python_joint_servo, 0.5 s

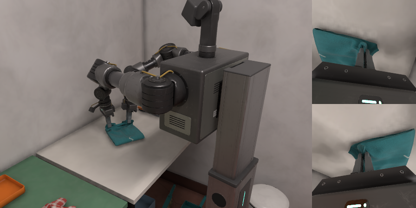R joints 89 8 -116 75 -59 6 90, 580 -76 55, 4 10 -99, -94 35 0, 7. L joints 90 -7 -129 51 -53 28 46, 622 36 56, -3 -10 -99, 94 -35 0, 4. Torso joints 747. Base. Camera -437 852 764, 60 -69 -40, -75 -66 1
right.servo_j([1.562, 0.133, -2.023, 1.311, -1.022, 0.107, 1.569])
right.gripper.move(0.007)
left.servo_j([1.577, -0.116, -2.252, 0.890, -0.929, 0.485, 0.805])
left.gripper.move(0.004)
torso.move(0.747)
base.move(0.000, 0.000, 0.000)

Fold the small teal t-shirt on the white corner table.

right.servo_j([1.530, 0.131, -2.032, 1.296, -1.004, 0.085, 1.557])
right.gripper.move(0.018)
left.servo_j([1.544, -0.123, -2.260, 0.868, -0.916, 0.470, 0.800])
left.gripper.move(0.018)
